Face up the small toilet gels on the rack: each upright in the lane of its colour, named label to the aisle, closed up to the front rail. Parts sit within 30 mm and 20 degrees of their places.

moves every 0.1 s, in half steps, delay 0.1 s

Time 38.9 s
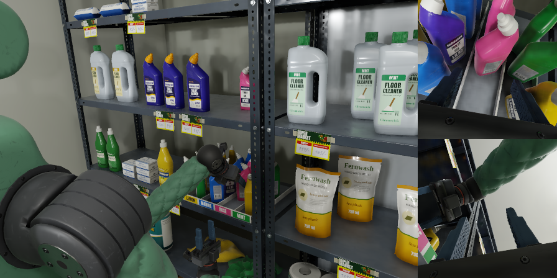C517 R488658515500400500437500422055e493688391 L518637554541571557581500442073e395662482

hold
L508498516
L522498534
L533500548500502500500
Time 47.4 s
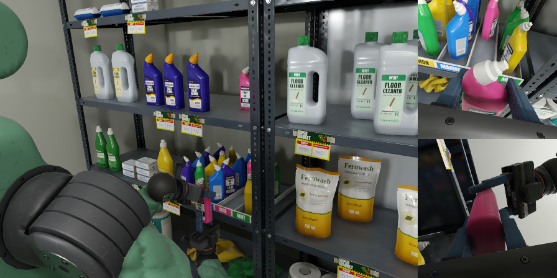C517 R488641514500400500437500422036e517678393 L492629519556544570578500437057e363682466

hold
L497494499502500499490
R497502499 L496494497502500499490
R497528499 L496496497500500500490
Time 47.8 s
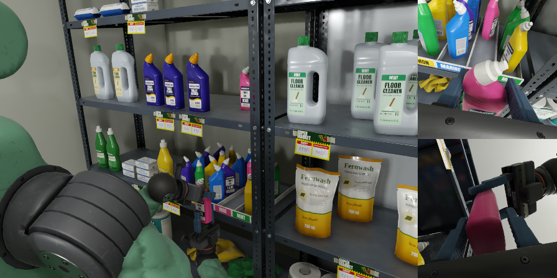C517 R488641514500400500437500422055e517678393 L492629519556544570578500437055e363682466

R496558497
R496576497
R497574499
R499544498
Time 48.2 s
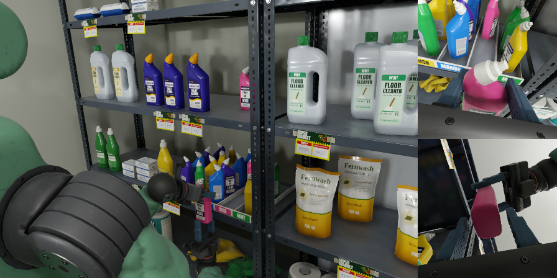C517 R488651514500400500437500422055e513679393 L491629519556544570578500437055e363682465

R499514498
hold
R497496499
L497494499
L498480501
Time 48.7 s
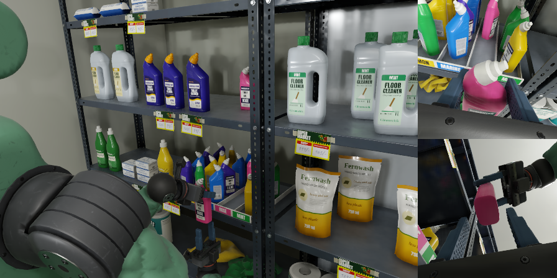C517 R488658514500400500437500422055e511680394 L491629519556544570578500437055e363682465

L501462502
L504440503e533478530
L506422504e544470538
L507406505e556464544
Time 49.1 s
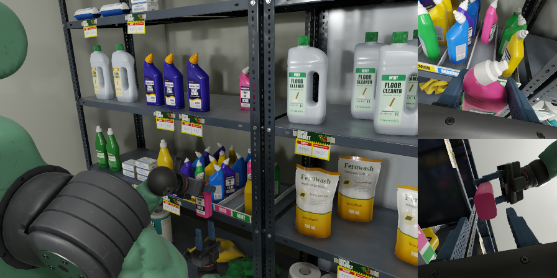C517 R488658514500400500437500422055e511680394 L492624519556544570578500437055e367680469

L507396505e564456546
L507390505e566452547
L508386507e569444548
L508384507e571440547
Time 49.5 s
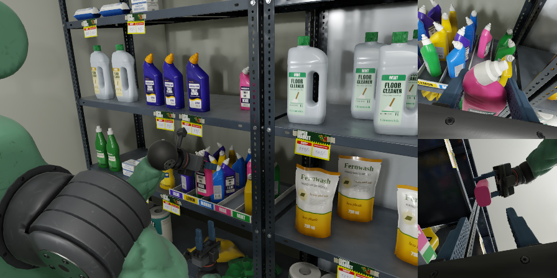C517 R488658514500400500437500422055e511680394 L494602521556544570578500437055e380671478

L508386507e568436546
L509382509e568430546
L513384512e567426544
L515390517e563424540
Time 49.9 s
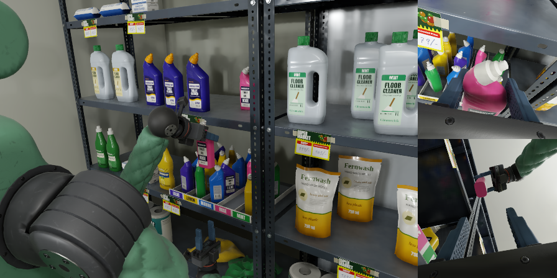C517 R488658514500400500437500422055e511680394 L497578523556544570578500437055e396657488

L517394520e559422537
Re502494513 L523398527e553422534
L528404533e548422532
L534420541500500500500
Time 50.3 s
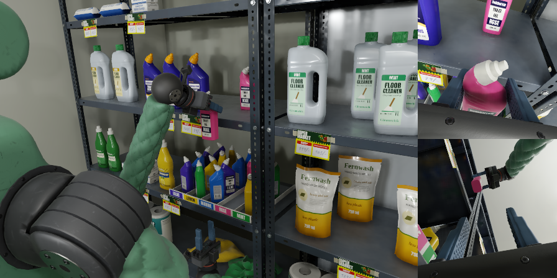C517 R488658514500400500437500422055e512680394 L502556528556544570578500437055e409640496

L540434552
L547452561
L553468569
L557486572501500497500
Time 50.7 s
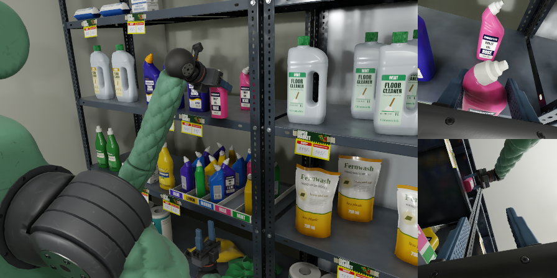C517 R488658514500400500437500422055e512680394 L511542539556545570578500437055e418625501

L558496574
L552506568
L546508560
L536512549502500499500
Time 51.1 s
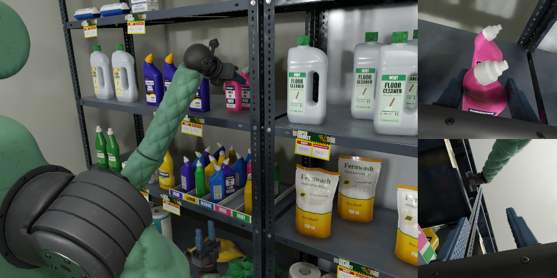C517 R488658514500400500437500422055e512680394 L524541555556544570578500437055e421618503

L523512533
L511510517
L502508504500500500514
hold
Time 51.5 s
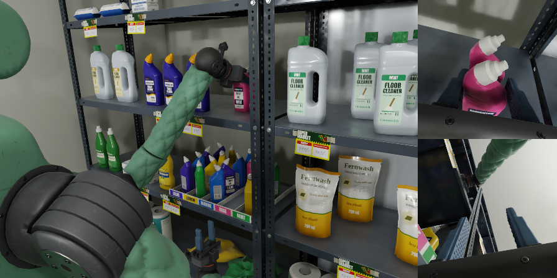C517 R488658514500400500437500422055e512680394 L530544563556544570578500437055e422616503

hold
hold
hold
hold
hold
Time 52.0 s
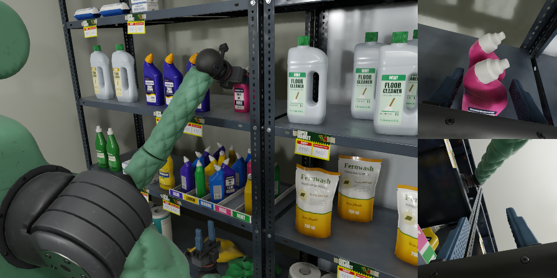C517 R488658514500400500437500422055e512680394 L530545563556544570578500437069e422617503

hold
hold
L495496498
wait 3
L485496483500502500500
L471498465498504501500e486516503
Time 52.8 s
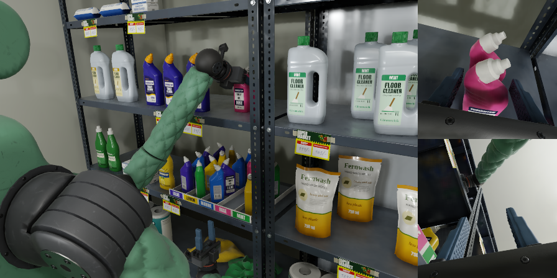C517 R488658514500400500437500422055e512680394 L530545562556544570578500437069e422617503

L457506450496508502500
L449514439496510504500
L444524430496510504500
L443534423496512504500
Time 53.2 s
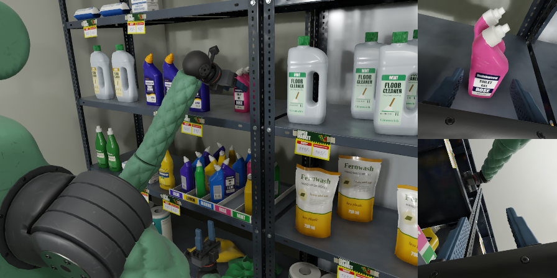C517 R488658514500400500437500422055e512680394 L521547551559547565574500433069e418623502

L443548423494514505500
L446558424494514505500
L451570430494514505500
L459582436494514505500
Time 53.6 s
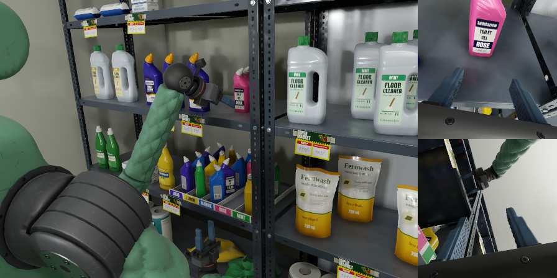C517 R488658514500400500437500422055e512680394 L511556537563550559568500427069e412635498

L470592450496514506500
L480602461496516506500
L492606475494516505500
L502610486494516505500
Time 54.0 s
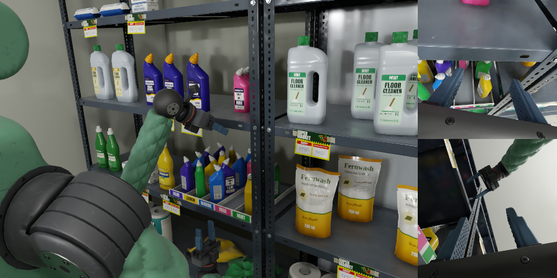C517 R488658514500400500437500422055e512680394 L505579526567555549559500419069e402652490

L509612495496516506500
L513608504496516506500
L519608511496518506500
L522604513496518506500
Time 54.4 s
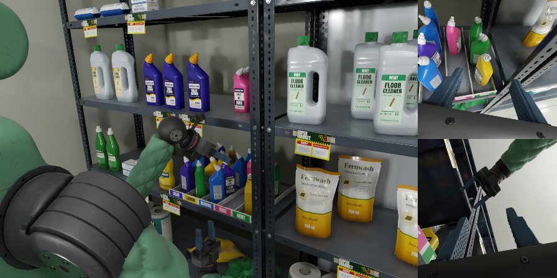C517 R488658514500400500437500422055e512680394 L508603525570560539549500413069e391664483

L525604519496516506500
L526598520496514506500
L524588521496514506500
L523578520498514505500
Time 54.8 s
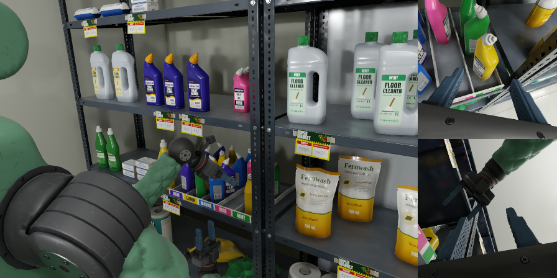C517 R488658514500400500437500422055e512680394 L514625529571564529538500407069e383669480

L518558518500510504500
L512542514499508503500
L505518506
L500504500
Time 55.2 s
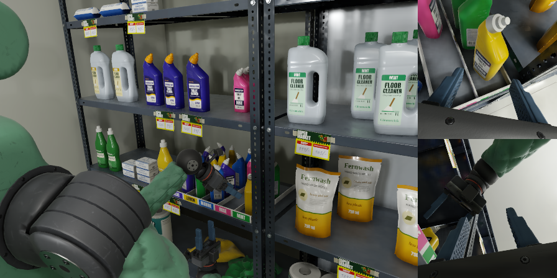C517 R488658514500400500437500422055e512680394 L518637533571566523531500405069e381669480

hold
hold
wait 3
L498496501
hold
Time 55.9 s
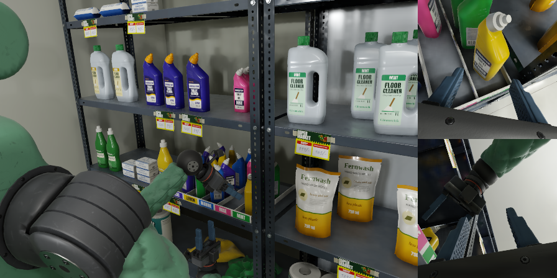C517 R488658514500400500437500422055e512680394 L518638533571566523531500405069e381670480

hold
hold
L518498504501500497500
L539498510502500495500
L557500516503500492500
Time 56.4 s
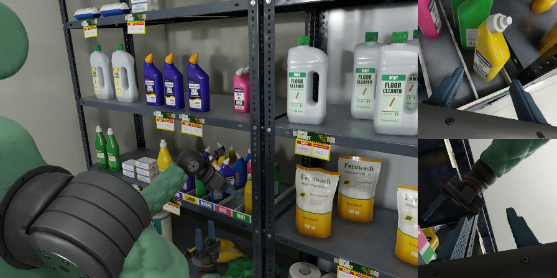C517 R488658514500400500437500422055e512680394 L519638534572566523531500405069e382669480

L564500519504500489500
L559500519504500489500
L544502516503500492500
L524500508
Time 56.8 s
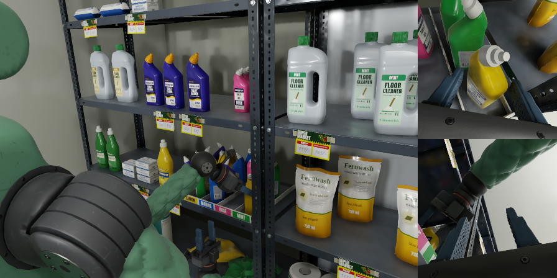C517 R488658514500400500437500422055e512680394 L532639538576561524531500405069e390666480

hold
hold
L497494499502500499460
L497496499502500499460
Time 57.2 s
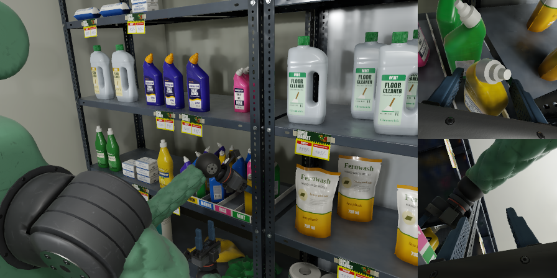C517 R488658514500400500437500422055e512680394 L536639539577559525531500405069e392666480

L497496499500500500460
L497498499500500500490
R497496499500504500500 L496494497499500498490
R497496499500518500500 L488480495499500498490
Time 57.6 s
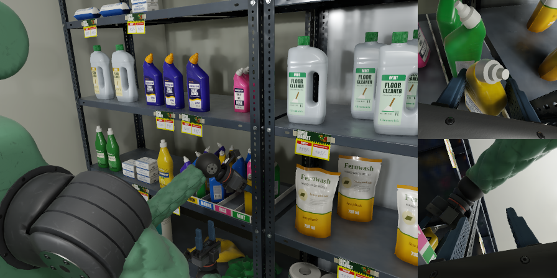C517 R488658514500400500437500422055e512680394 L536639539577559525531500405056e392665480

R497498499500536500500 L479462490501500497500
R497498499500560500500 L461450481
R496496497502576499500 L443450471501500497500
R496496497500586500500 L422458461
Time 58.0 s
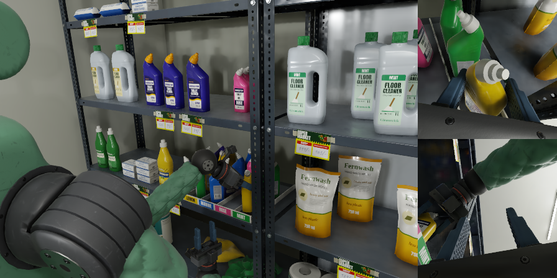C517 R488658514500400500420500440055e508682393 L532633537577558525531500405056e390666480

R497496499500586500500e448518499 L411474453
R499498498500586500500 L404488448
R500498500500582500500 L402498444499500503500e435536473
R497498499500566500500 L407506449
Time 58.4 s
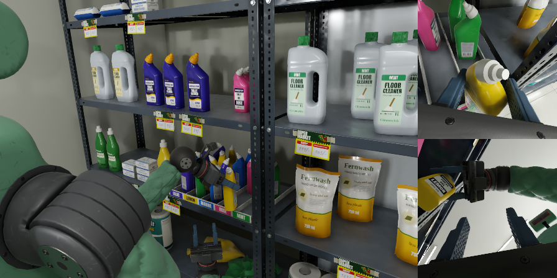C517 R488657514500400500400501492055e497687391 L517628529578557526531500405056e378672478

R500496500500548500500 L416508453
R497498499501526502500 L434508462
R497498499 L452508473
R499496498500500500500 L475504486499500503500
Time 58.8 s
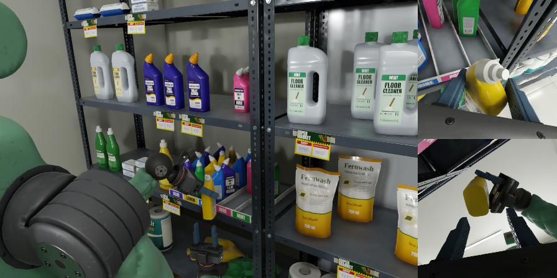C517 R488658514500400500407500537055e489689390 L497629518577558525531500405056e364679472

L490500494
L499496498500500500500
L499496498
R497490499500500500500
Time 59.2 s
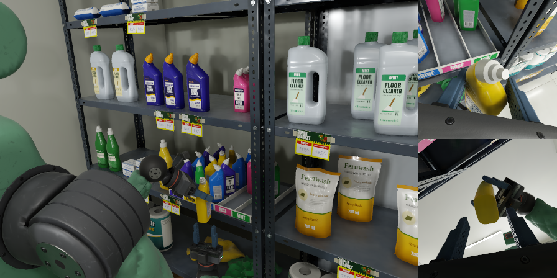C517 R488658514500400500407500537055e489689390 L494630516577559525531500405056e362680471

R497460499
R500426500
R502416499
R499428498e515496503
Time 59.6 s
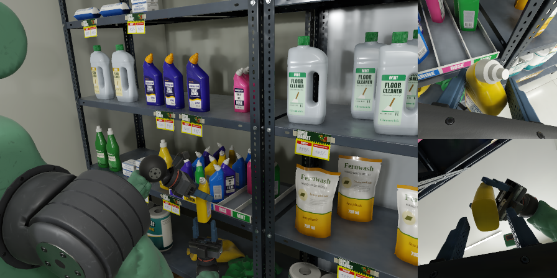C517 R488650514500400500407500537055e490689389 L493630516577559525531500405056e361680471

R496458497e512496505
R499486498
hold
R499496498500500500460
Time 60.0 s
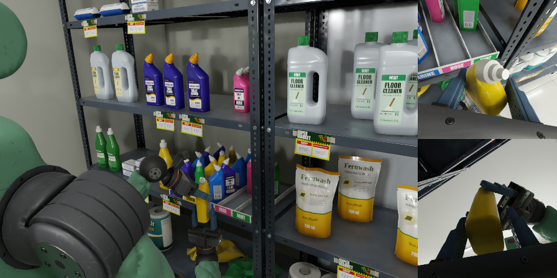C517 R488640514500400500407500537055e492689388 L493630516577559525531500405056e362680471

R497496499500500500460
R497498499500500500460
hold
R499496498500500500464
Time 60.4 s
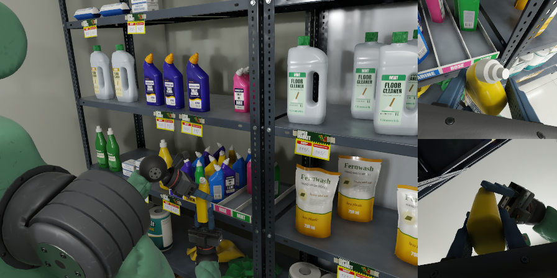C517 R488641514500400500407500537036e492689388 L493630516577559525531500405055e362680471

hold
L499498498500500500522
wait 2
R497496499
R497496499500498500500
